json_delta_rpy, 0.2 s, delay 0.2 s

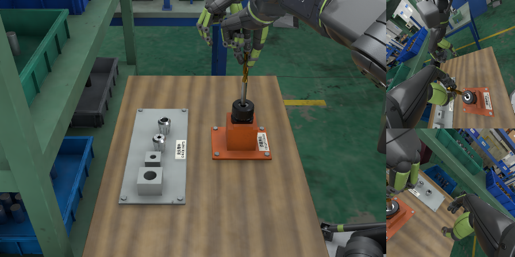R 498 14 211, 0 0 -100, 86 51 0, 44, tips 15 17 124, 23 76 125, 7 76 125, -10 40 66, -21 39 59. L 398 131 234, 0 -1 -100, -77 64 0, 4, tips 15 -36 124, 24 -54 125, 6 -56 125, -10 -42 58, -21 -40 53. Base. Camera 191 888 655, 32 -72 -62, -92 -40 0

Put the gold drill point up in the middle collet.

{"right": {"position": {"x": -0.4, "y": -0.1, "z": 0.2}}, "left": {"position": {"x": -0.6, "y": 1.1, "z": -4.9}, "grip": 0.01}}
